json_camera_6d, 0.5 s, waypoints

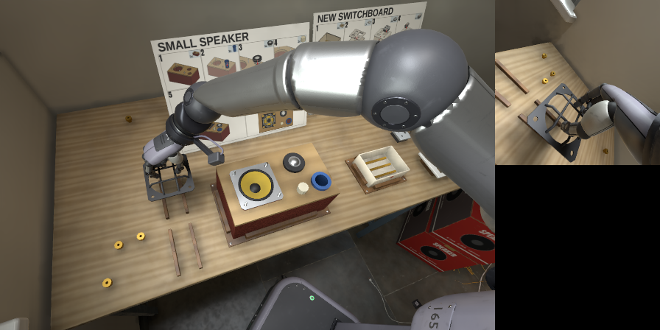R -177 17 548, -9 51 85, -94 23 -24, 21, tips 13 16 104, 12 62 105, 6 37 60, -8 34 54. Base. Camera 630, 9 -52 -85
{"arm": {"position": [-0.177, 0.017, 0.548], "rotation": [0.324, 0.827, -0.460, -0.942, 0.234, -0.243], "gripper": 0.021, "thumb": [0.013, 0.016, 0.104], "index": [0.012, 0.062, 0.105], "middle": [0.006, 0.037, 0.060], "ring": [-0.008, 0.034, 0.054]}, "base": [0.000, 0.000, 0.000]}

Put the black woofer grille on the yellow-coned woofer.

{"arm": {"position": [-0.059, 0.002, 0.511], "rotation": [0.325, 0.825, -0.463, -0.941, 0.236, -0.241], "gripper": 0.006, "thumb": [0.013, 0.019, 0.104], "index": [0.013, 0.059, 0.105], "middle": [0.006, 0.037, 0.061], "ring": [-0.008, 0.034, 0.054]}, "base": [0.000, 0.000, 0.000]}
